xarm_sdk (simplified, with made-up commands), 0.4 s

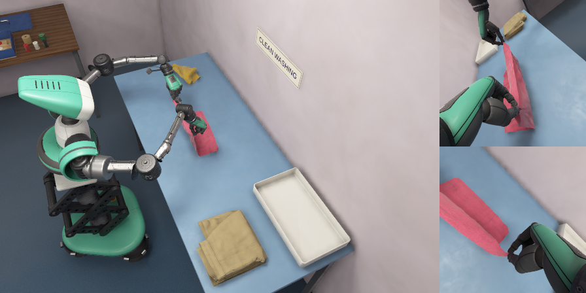R 611 -146 998, -24 -3 -97, 97 7 -24, 0, tips 13 44 122, 16 54 124, 7 45 63, -10 43 56, -22 42 51. L 604 164 997, 0 0 -100, -18 98 0, 0, tips 16 -42 123, 17 -55 124, 6 -45 63, -10 -43 56, -22 -42 51. Base. Camera 208 -1248 2320, 28 57 -77, 91 -42 2
right.set_servo_cartesian([610.9, -145.6, 998.3, -166.0, 0.5, 94.2])
right.set_gripper_position(0)
right.move_thumb(13.4, 43.5, 121.9)
right.move_index(16.5, 53.7, 124.3)
right.move_middle(6.9, 45.2, 62.9)
right.move_ring(-10.5, 42.8, 55.9)
right.move_little(-22.1, 41.8, 50.8)
left.set_servo_cartesian([603.9, 164.3, 997.0, 179.9, 0.0, -169.8])
left.set_gripper_position(0)
left.move_thumb(15.7, -41.7, 123.0)
left.move_index(16.5, -55.2, 124.4)
left.move_middle(6.3, -45.3, 62.7)
left.move_ring(-10.0, -42.8, 56.0)
left.move_little(-21.9, -42.1, 50.6)
base.move(0.0, 0.0, 0.0)

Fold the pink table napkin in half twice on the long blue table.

right.set_servo_cartesian([601.1, -145.2, 989.7, -165.7, 0.5, 94.3])
right.set_gripper_position(1)
right.move_thumb(18.9, 70.5, 107.2)
right.move_index(23.0, 24.7, 107.3)
right.move_ring(-10.7, 43.0, 55.8)
right.move_little(-21.7, 41.8, 50.7)
left.set_servo_cartesian([592.9, 164.2, 988.7, 179.9, 0.1, -169.8])
left.move_thumb(19.6, -71.7, 106.9)
left.move_index(22.4, -25.3, 107.4)
left.move_middle(6.3, -44.6, 62.8)
left.move_ring(-10.6, -42.3, 55.6)
left.move_little(-21.5, -42.1, 50.5)
base.move(-0.1, 0.0, 0.0)
